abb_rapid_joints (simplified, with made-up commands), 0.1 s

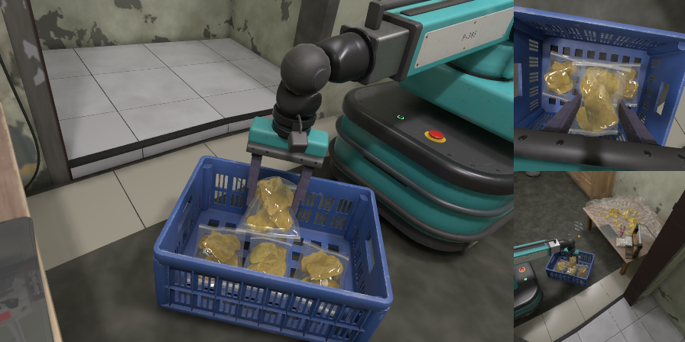R joints 0 82 55 -1 -81 -45, 625 -6 190, 2 -2 -100, 71 -70 3, 74. Torso joints 13. Camera 980 354 633, -52 -62 -59, -82 56 13
MoveAbsJ [0.1,82.5,55.1,-1.1,-81.5,-45.5], v10, fine, tool0;
g_MoveTo 74.3;
Set_torso [13.2];

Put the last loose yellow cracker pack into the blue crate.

MoveAbsJ [-1.7,77.7,59.1,-0.9,-77.2,-44.3], v300, fine, tool0;
g_MoveTo 73.9;
